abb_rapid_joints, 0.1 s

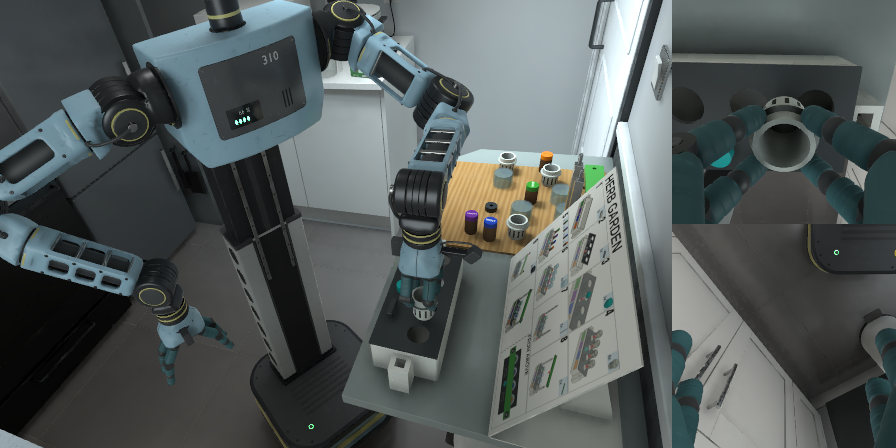R joints -10 84 -50 128 -141 53 149, 212 -320 -6, 0 0 -100, 0 100 0, 112, tips 19 -66 131, 19 66 131, -19 66 131, -19 -66 131. L joints 62 16 -70 78 -119 96 0, 506 46 149, -1 1 -100, 56 -83 -1, 21, tips 19 18 131, 19 -19 131, -19 -19 131, -19 19 131. Torso joints 904. Base. Camera 906 -324 761, -68 38 -62, 57 81 -14
T_ROB_R: MoveAbsJ [-10.4,83.7,-49.7,128.4,-141.4,52.5,149.4], vmax, fine, tool0;
T_ROB_R: g_MoveTo 111.7;
T_ROB_R: Set_thumb [18.6,-65.9,131.2];
T_ROB_R: Set_index [18.6,65.7,131.2];
T_ROB_R: Set_middle [-18.6,65.7,131.2];
T_ROB_R: Set_ring [-18.6,-65.7,131.2];
T_ROB_L: MoveAbsJ [62.3,15.6,-69.5,78.0,-118.7,96.1,0.1], vmax, fine, tool0;
T_ROB_L: g_MoveTo 20.8;
T_ROB_L: Set_thumb [18.8,18.1,130.5];
T_ROB_L: Set_index [18.6,-19.0,131.0];
T_ROB_L: Set_middle [-18.6,-18.8,130.8];
T_ROB_L: Set_ring [-18.6,19.3,130.9];
Set_torso [903.8];
Set_base [0.0,0.0,0.0];

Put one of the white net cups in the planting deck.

T_ROB_R: MoveAbsJ [-10.4,83.7,-49.7,128.6,-141.5,52.6,149.5], vmax, fine, tool0;
T_ROB_L: MoveAbsJ [63.4,9.8,-70.6,70.3,-119.7,93.6,-1.2], vmax, fine, tool0;
T_ROB_L: g_MoveTo 6.1;
T_ROB_L: Set_thumb [18.4,8.9,127.2];
T_ROB_L: Set_index [18.6,-3.0,124.4];
T_ROB_L: Set_middle [-18.6,-4.0,124.9];
T_ROB_L: Set_ring [-18.6,3.4,125.0];
